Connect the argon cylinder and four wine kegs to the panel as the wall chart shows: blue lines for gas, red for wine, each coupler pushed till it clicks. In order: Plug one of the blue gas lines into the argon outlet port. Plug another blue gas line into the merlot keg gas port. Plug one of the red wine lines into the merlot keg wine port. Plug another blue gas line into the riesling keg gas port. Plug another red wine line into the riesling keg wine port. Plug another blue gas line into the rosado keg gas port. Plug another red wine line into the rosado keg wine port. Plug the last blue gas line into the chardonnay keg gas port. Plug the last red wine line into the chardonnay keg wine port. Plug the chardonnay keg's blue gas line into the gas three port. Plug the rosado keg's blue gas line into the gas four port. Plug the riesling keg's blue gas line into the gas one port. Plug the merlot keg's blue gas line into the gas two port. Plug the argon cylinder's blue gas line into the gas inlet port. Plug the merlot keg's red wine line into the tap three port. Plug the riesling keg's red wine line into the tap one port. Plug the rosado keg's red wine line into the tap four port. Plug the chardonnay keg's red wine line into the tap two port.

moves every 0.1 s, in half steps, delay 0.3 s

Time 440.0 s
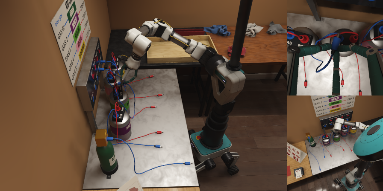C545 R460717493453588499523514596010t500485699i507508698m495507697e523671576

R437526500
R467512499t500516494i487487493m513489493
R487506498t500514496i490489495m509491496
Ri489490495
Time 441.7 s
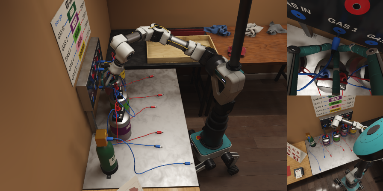C545 R436724494447585499512508599010t500484699i507508698m495507697e519677570

Rt500516495i488489494m512490495
Rt500517494i486487493m515488493
Rt500519493i484485491m517487491
Rt500520493i483485491m519486491
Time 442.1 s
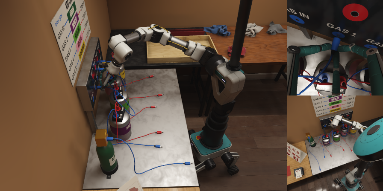C545 R434724493447585499512509599011t500485699i507508698m494507697e519677569

hold
Ri484484491
Rt500523491i480482488m522484488
R493500503499502504500t500527489i475479485m527481485
R489502502500502507500t500528489i474478485m528481484
R483502503499502512500t500528489m529480484
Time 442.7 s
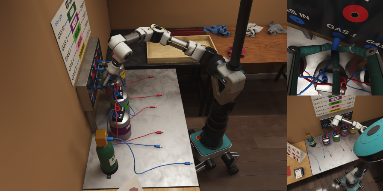C545 R434724493447585499512509599010t500485699i506509698m494507697e519677569

R481502503499502512500i474477484
R476502503
R471504504498502506500i475477485
R471504504t500528488i474479484m528480484
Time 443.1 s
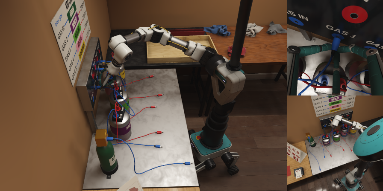C545 R433724494444583499512509599009t500485699i505509697m494507697e519677570

R477502506
hold
hold
hold
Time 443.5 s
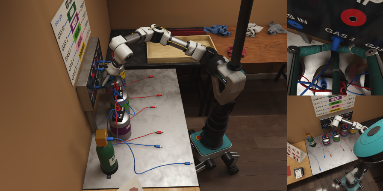C545 R431724493442582499512510599010t500486698i504509697m493507697e519678570

R493500503t500514495i487488493m516489493
R506498499500500500500t500501500i500500501m500500501
R508496499t500499500i501501500m499500500
R513496499t500499500i501501500m499500500
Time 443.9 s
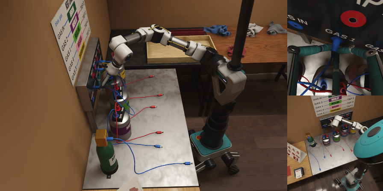C545 R431724493442582498512510599011t500486698i503510697m492508697e519678570

R521486498t500499500i501501500m499501500
R533472494500502500500t500499500i502501500m498501500
R561454482498504499500t500492500i512503501m491504501
R590446465492512497500t500491501i514502502m490503502
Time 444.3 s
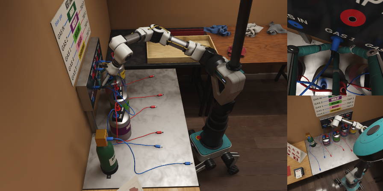C545 R431724493442582498512511599015t500483698i504511697m491509697e519678570

R613454447479534488500t500495501i512501502m492502502e510464478
R623470432463556479500m496501501
R620492422453578472500i503499500
R615510419450590467500m498500500
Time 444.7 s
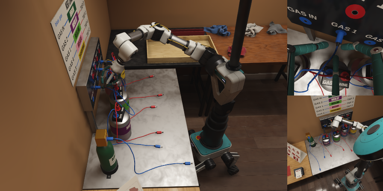C545 R441718490443582498516513598033t500475699i517513699m482512699e520674571

R608524419451598466500t500499500m499500500
R603534418454602465500i501500500
R599544418457604463500
R594550417462606464500
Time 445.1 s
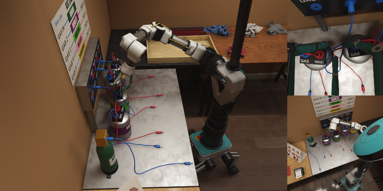C545 R460717478455589498556530577036t500475699i521512699m478513700e521670564

R592558417466608464500e487526435
R589562418472610463500e490526434
R588570420476612464500e487536435
R584574422482612463500e487544435
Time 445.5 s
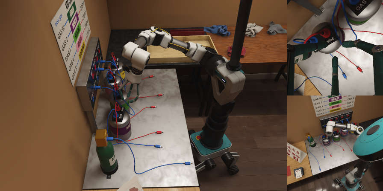C545 R479726463474596497595526518037t500474699i522513699m478513700e518674550

R580580424486612464500e487550438
R576586426492612463500
R572592428498614464500
R568598430503614463500
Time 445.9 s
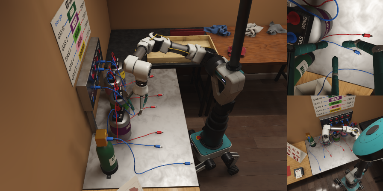C545 R493739450492600496590506457038t500474699i522513699m478513700e516679540

R563602434508612464500
R559608439511612464500
R553618444515608464500
R546624452518600467500
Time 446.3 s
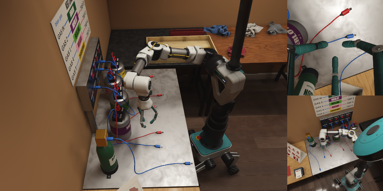C545 R505754439510599496548492412038t500474699i522513699m478513700e515688529

R536624462515576474500
R528614471511552484500
R519590484506528492500
R511564491
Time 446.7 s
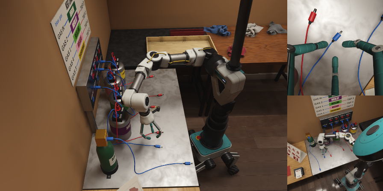C545 R512771432524597495498496400038t500474699i522513699m478513700e515698523

R505536496
hold
R503506500
R503500500
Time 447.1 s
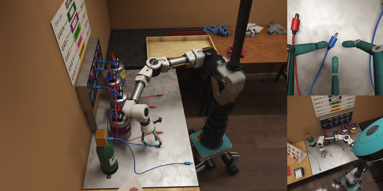C545 R515786429529596494481500402038t500474699i522513699m478513700e515709520

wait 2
R504506501t500501500i499499500m502499500
R506516499t500507498i491495497m509495497
R507528500t500502500i498499500m501499500
R507534500t500504499i495497499m505497499
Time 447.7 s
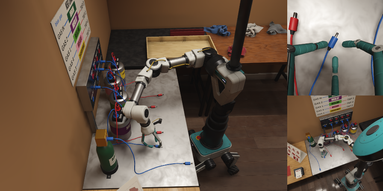C545 R515787429529596494481500402038t500474699i522513699m478513700e515709520

R504532501t500498501i503502501m496502501
R504528501i503502501
hold
R503508500m499501501
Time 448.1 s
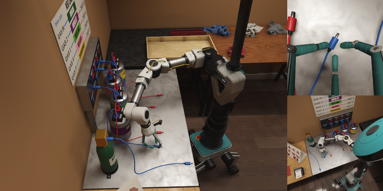C545 R516791429529596494481500402026t500479698i516509698m484509698e515712520

hold
hold
R503504500t500505500i495497500m502499501
R503506500t500510500i490494500m507496501
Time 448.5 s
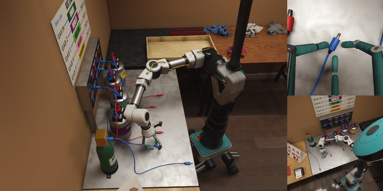C545 R516794429529596494481500402032t500477699i520512699m481511698e515713520

R503508500t500502499i496498499m502498500
R503508500t500504498i494496497m505496498
R500508500m502498499
R503506500t500506499i495495498
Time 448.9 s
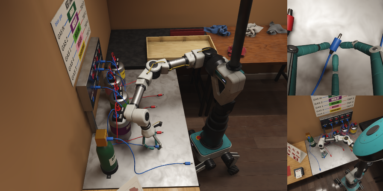C545 R516794429528596494481499402022t500482699i515509700m486509699e515713520

R513504499i496495499m499500501
R527504497501500498500
R545506492499500487500t500504499i497494499
R558506490497500476500
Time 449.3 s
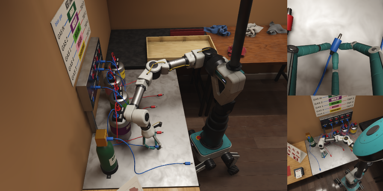C545 R516795429529596494481499402017t500483698i513508698m490506697e515713520

R562504487495500465500
R561502489493500461500
R556500490494500467500
R546498493494500477500t500505499i496494498m497499502
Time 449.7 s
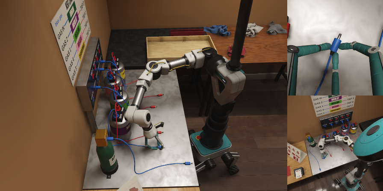C545 R522795428535593493481500402017t500483699i514508699m490507697e515717520

R531496495
R519498497
hold
R506498499501500498500t500504499i497497499m496500501
